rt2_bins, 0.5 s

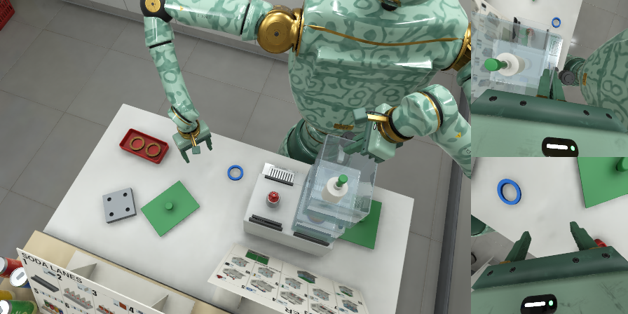R 256 -461 861, 12 10 -99, 65 -76 0, 78. L 339 -38 1178, -6 -39 -92, -99 17 -1, 3. Base. Camera 719 -230 1869, -42 -9 -90, -15 99 -3

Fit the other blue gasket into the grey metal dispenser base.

0 141 210 108 131 125 157 74 128 128 128 128 128 128 255 128 128 128
